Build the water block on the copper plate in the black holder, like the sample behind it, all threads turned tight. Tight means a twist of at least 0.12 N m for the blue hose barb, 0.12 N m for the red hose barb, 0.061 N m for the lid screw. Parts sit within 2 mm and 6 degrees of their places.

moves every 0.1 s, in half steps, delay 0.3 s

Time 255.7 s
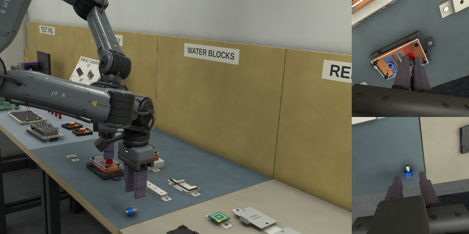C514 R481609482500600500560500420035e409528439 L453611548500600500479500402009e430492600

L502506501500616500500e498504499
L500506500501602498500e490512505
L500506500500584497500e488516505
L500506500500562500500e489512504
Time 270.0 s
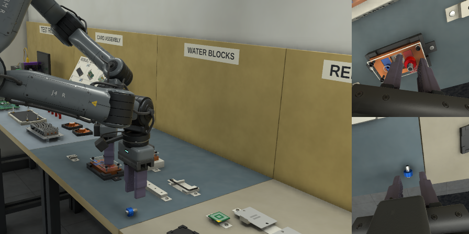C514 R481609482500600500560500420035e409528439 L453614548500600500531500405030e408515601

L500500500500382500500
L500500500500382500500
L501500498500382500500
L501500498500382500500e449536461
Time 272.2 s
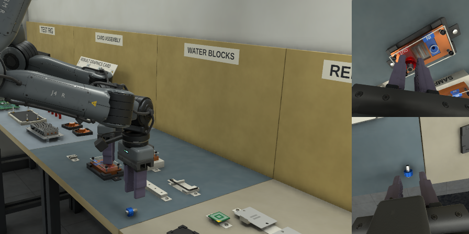C514 R480609482500600500560500420035e409528439 L453614548500600499528500596020e380535581

L503498497500618500500
L503498497500620500500
L501498498500620497500
L500498497498618499500
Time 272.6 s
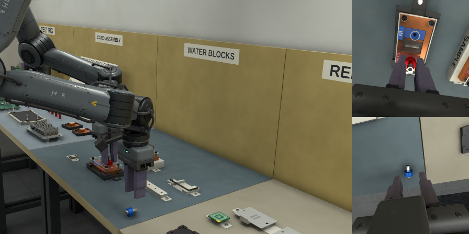C514 R480609482500600500560500420035e409528439 L453614549500600500592500540020e391529591

L500498497500618500500
L500498497501618498500
L500498497500618497500
L498498499500616500500
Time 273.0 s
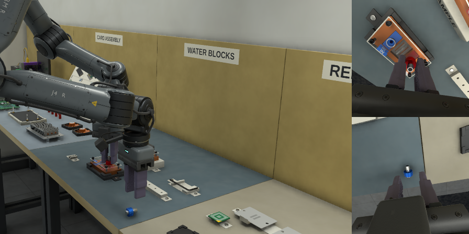C514 R481609482500600500560500420035e409528439 L454614548500600499588500453020e401521598

L498498499500616500500
L498498499500616500500
L500498500500616500500
L500498500500618500500
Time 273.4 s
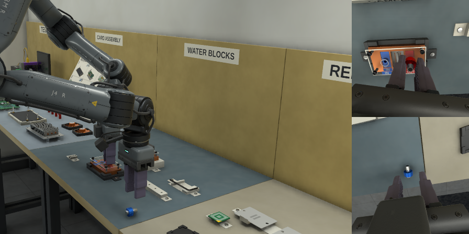C514 R481609482500600500560500420035e409528439 L454614548500600500519500402020e410513601

L500498500500618500500
L500498500501618498500
L500498500501620498500
L500498500500612500500
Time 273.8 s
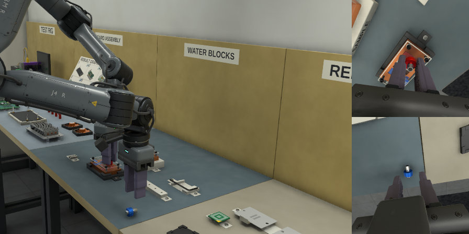C514 R481609482500600500560500420035e409528439 L453614548500600499437500423021e419505602

L502498501500570500500
hold
L502498501
hold
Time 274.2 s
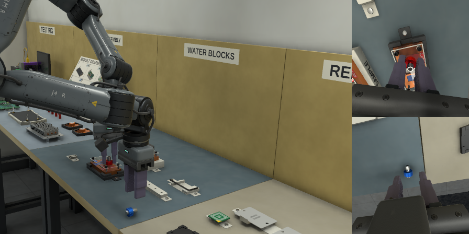C514 R481609482500600500560500420035e409528439 L453614548500600499400500493020e427497600

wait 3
L502496501
hold
hold
L502498501500502500510
hold
hold
L502496501
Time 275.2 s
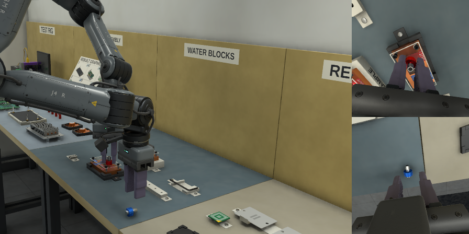C514 R480609482500600500560500420035e409528439 L453614548500600499400500498020e427497600

hold
hold
hold
hold
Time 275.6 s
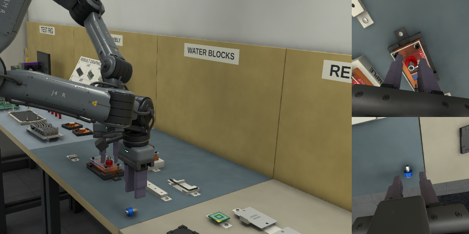C514 R481609482500600500560500420035e409528439 L454614548500600499400500498030e427497600

hold
L498502499
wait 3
L500500500500452500500
L500500500500402500500
L499500502500386500500
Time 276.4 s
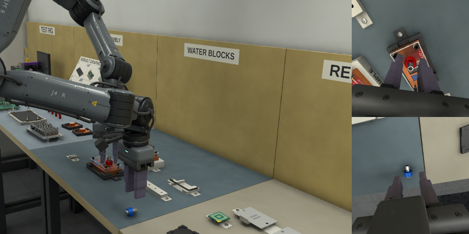C514 R481609482500600500560500420035e409528439 L453614548500600499400500498030e427497600

L500500500500394500470
L500500500500434500500
L500500500500476500500
L500500500
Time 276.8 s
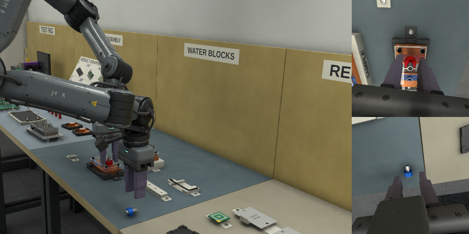C514 R480609482500600500560500420035e409528439 L453614548501600499423500436030e419505602

hold
hold
L500500500500508500500
L500500500500550500500
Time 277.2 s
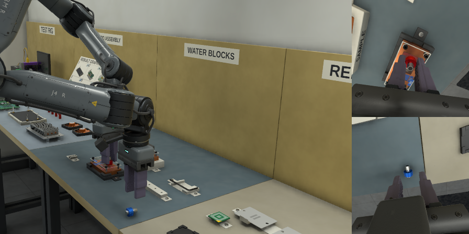C514 R481609482500600500560500420035e409528439 L453614548501600500438500422020e418506602

L501500498500594500500
L501500498500612500500
L500500500501608498500
L500500503501568498500
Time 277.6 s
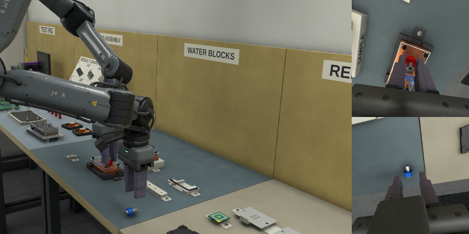C514 R481609482500600500560500420035e409528439 L453614548501600499420500440021e422502602

L500500503500526500500
hold
hold
L502500501501500498510
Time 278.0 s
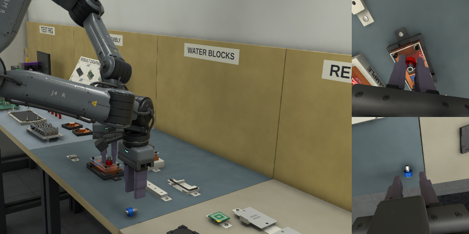C514 R481609482500600500560500420035e409528439 L453614548500600499400500497020e427497600

hold
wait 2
L500500500
hold
hold
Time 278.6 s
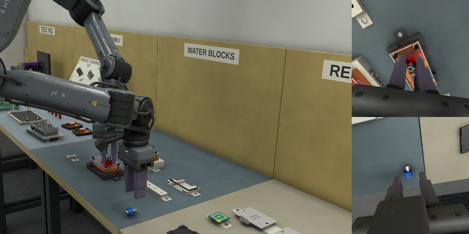C514 R481609482500600500560500420035e409528439 L454614548500600499400500498030e427497600

hold
R487520497500506500500 L500482500
R474538493500514500500 L500466500500494500500
R474546490500514500500 L500464500499462502500
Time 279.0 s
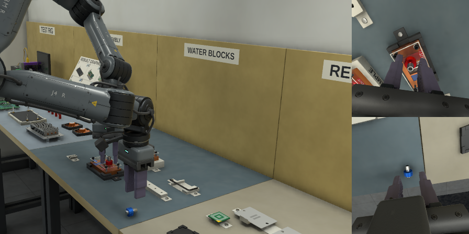C514 R481609482500600500560500420035e409528439 L453614548501600500400501498030e427497600

R481544494500510500500 L499472502499428502488
R490540499 L495474503502406501500
R496534499500502500466 L492474506502394501500
R500520500 L488476508499390502500
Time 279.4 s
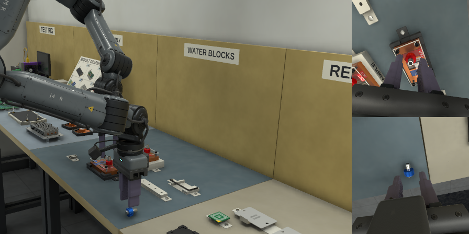C514 R476617480500600500553500415035e411526432 L453608548501600499402500478030e425496604

R500506500 L484480510500388500500
L482482511500388500500
L481484510500390500500
L478488513500394500500
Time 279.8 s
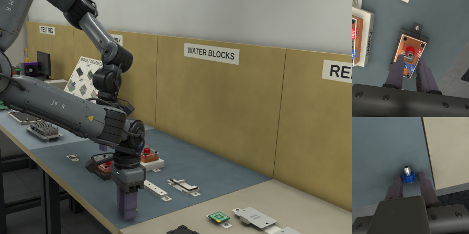C514 R475623481500600500551500414035e414527431 L451602550500600499447499415018e417502609

L475490513500402500500
L479494511499424502500
L488496508499450502500e488502508
L496498505500474500500e502496504
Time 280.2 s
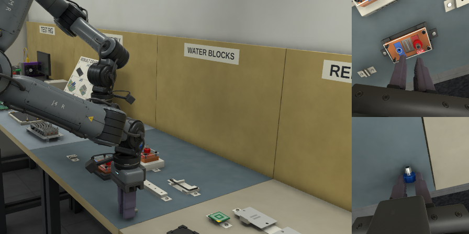C514 R475623480500600500551500414021e414527431 L447599552501600499526499403018e407508612

hold
R500500500
hold
R500498500 L500500500500498500504
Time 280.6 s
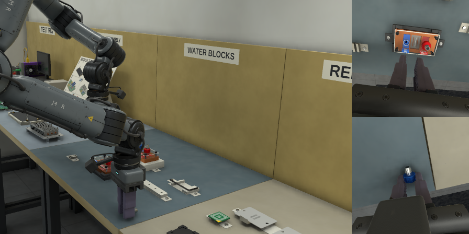C514 R475623480500600500551500414021e413527431 L444598554501600499556499417018e405508613

R500480500503496500500 L497498497495478496500
R499458502504490501500 L493496496492456491500
R499440504511474502500 L488494495486436488500
R500432506519460503500 L487492494482426487500
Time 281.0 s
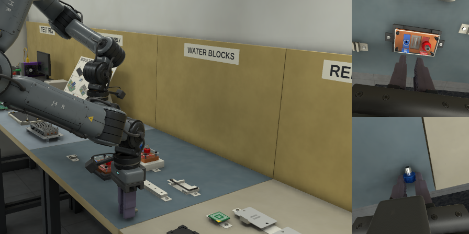C514 R475622480500600500552500414021e412527431 L445598553501600499558498418018e404509614

R494438513521454503500e459514607 L490492494482430490500
R486448525521452503500e486520607 L491494495483438493500
R480458541524450500500e516518557 L493494496480440493500
R470474561530444497500e524508481 L491494495475434492500
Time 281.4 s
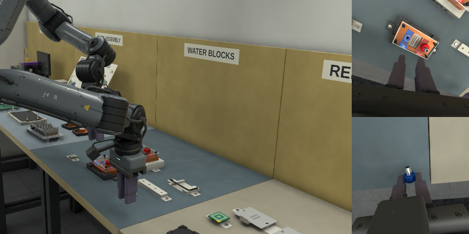C514 R475609481498599510569509428021e403528445 L442597552512599491589485456022e389512619

R457490582532438494500e525496432 L488492492471426493500
R448498595535438491500e522490426 L487492491466424497500
R448500601537440488500 L490492494464426498500
R450502602539440483500 L491494495462426498500
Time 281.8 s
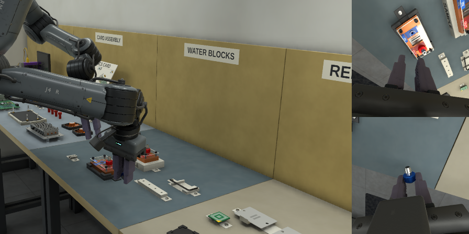C514 R470601492492596527592518464021e406529445 L440595551524596484597477507022e373514621

R450502602540442479500 L492496493459428501500
R450500600540446476500 L492498493458430503500
R454500598541448475500e499502510 L497498492455430503500e441498488
R455502594539452473500e502506515 L498500493451432505500
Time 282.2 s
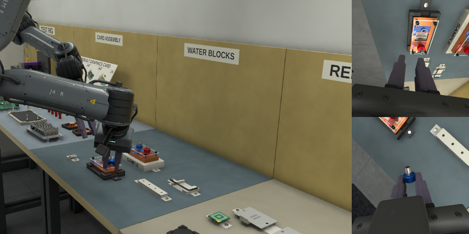C514 R459601514484587547599511513021e408528440 L438594550536590475576487564022e355515620

R460500585537460474500 L501502496448434508500
R467500564528470477500 L501504493447436509500
R476502545520478483500 L502506491445440511500
R485500529514486491500 L505508491444444512500
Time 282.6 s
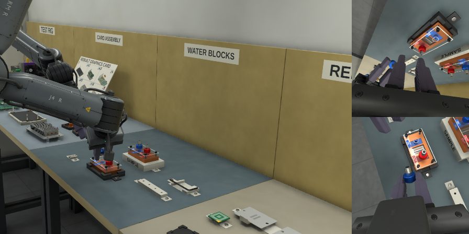C514 R448602534479574564586483548021e408529443 L437594548549581467533518593022e343515617

R493500517508492494500 L510508495450450512500
L508508494464464508500
L509510492478480504500
R500500500 L512512492
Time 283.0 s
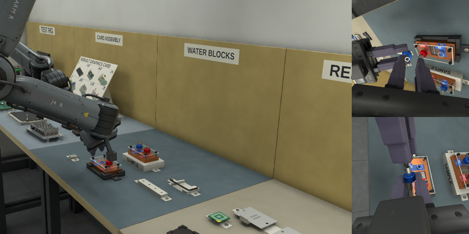C514 R444602543476567570575467557021e410530444 L438595547559570460489557582022e337517612

L512512492499498502478
L507506495
hold
hold
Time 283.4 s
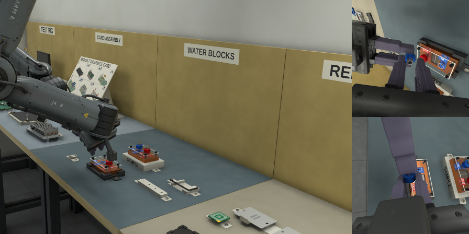C514 R444602544477567571575466557021e410530444 L440597545562566458477567570022e337520609

hold
hold
hold
hold
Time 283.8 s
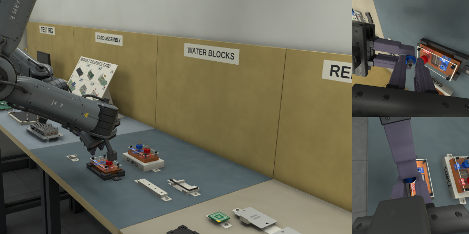C514 R443602544476567571575466557021e410530444 L441598545562566458476567571011e337520609

hold
hold
R500500500500500500514
hold
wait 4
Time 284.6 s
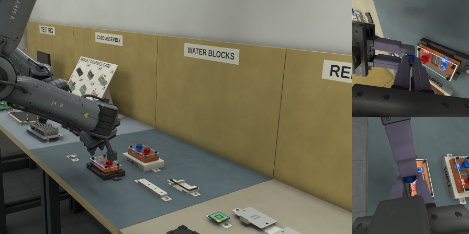C514 R443602544477567571575466557035e410530444 L441598545562566458476567571010e338520609

R502496494
R507482480494500498500
R516472464487500497516e492492479 L502500501500500503500
R531476447475500492500e501494477 L501500511504496514500
R545486433465500488500e515498476 L506500524506490527500
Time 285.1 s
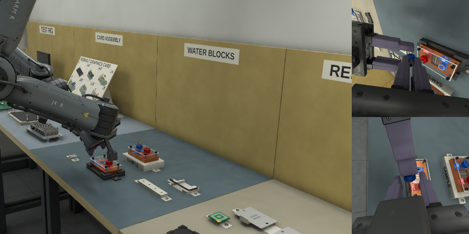C514 R444600542477568570574466558035e410530442 L441598545562566458476567571010e337520609

R559498424458500487500e531502480 L512504532508482539500
R568506416457500486500e544508486 L515508534512478547500
R572508415457500486500e551512494 L516510536516476551500
R570508415455500487500e550516507 L515514534519474551500
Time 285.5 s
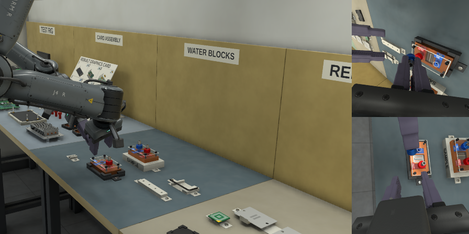C514 R453597528483584551572475564051e412529437 L442598549551578465459558570010e342520610

R567508421457500486500e545518521 L513518528520472550500
R562508427459500486500e528518541 L510524522521472545500
R551506439467500489500e495518563 L505526512521476540500
R535506457474500493500e473510567 L502526504519480533500
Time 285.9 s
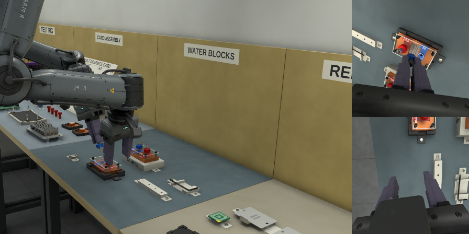C514 R468598510493597521571489570051e422532438 L445601556524596484429528565010e360527604

R518506473483500495500e476502543 L499522502513486522500
R509502484490500499500e490504518 L498516499506494511500
R504502493496500499500e498500506 L498514499
L500514500
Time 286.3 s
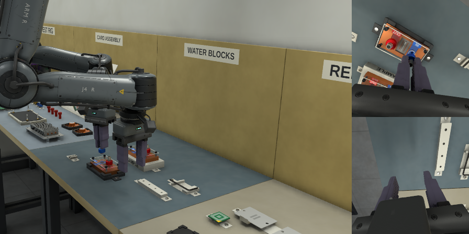C514 R477599499500600502570499571051e420534448 L446606558502600498416503555010e376532591

hold
hold
R500500500
hold
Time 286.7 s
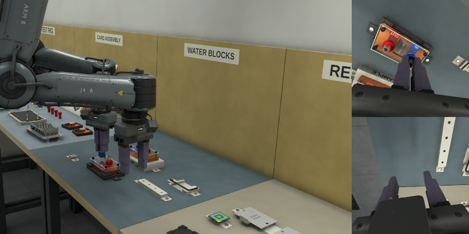C514 R478599498500600500570500571051e419534449 L446609558500600500416500555010e377532591

hold
L502500501
L503502503
L502504501
L500508500
L500510500
